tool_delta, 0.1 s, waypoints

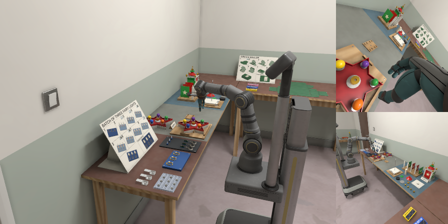R 223 687 1807, 0 100 0, 33 0 95, 44, tips 12 11 104, 20 67 106, 5 68 105. Base. Camera 1640, 0 37 93, 100 1 0

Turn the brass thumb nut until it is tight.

done
